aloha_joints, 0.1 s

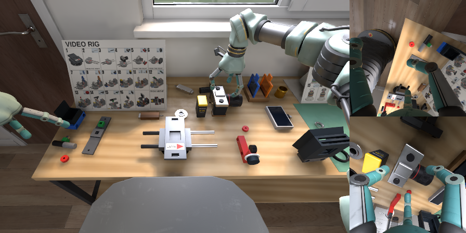R joints 98 25 -107 59 -108 99 -87, 635 -223 126, 0 0 -100, -1 -100 0, 87, tips 0 -52 147, 45 26 146, -44 25 146. L joints 118 79 -107 123 -120 118 54, 356 399 191, 0 0 -100, 64 77 0, 120, tips 0 6 145, 86 -49 137, -86 -49 138. Torso joints 290. Base. Head -1 49. Camera 103 0 562, 65 -1 -76, -2 -100 0
[2.061, 1.371, -1.864, 2.150, -2.090, 2.063, 0.950, 0.84, 0.000, 0.006, 0.145, 0.086, -0.049, 0.137, -0.086, -0.049, 0.138, 1.712, 0.441, -1.861, 1.038, -1.876, 1.725, -1.527, 0.62, 0.000, -0.052, 0.147, 0.045, 0.026, 0.146, -0.044, 0.025, 0.146, 0.290, 0.000, 0.000, 0.000, -0.018, 0.860]

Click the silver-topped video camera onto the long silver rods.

[2.060, 1.372, -1.880, 2.153, -2.088, 2.041, 0.961, 0.84, 0.000, 0.006, 0.145, 0.087, -0.050, 0.137, -0.086, -0.049, 0.138, 1.648, 0.440, -1.853, 1.034, -1.888, 1.666, -1.491, 0.62, 0.000, -0.052, 0.147, 0.045, 0.026, 0.146, -0.045, 0.025, 0.147, 0.295, 0.000, 0.000, 0.000, -0.018, 0.860]
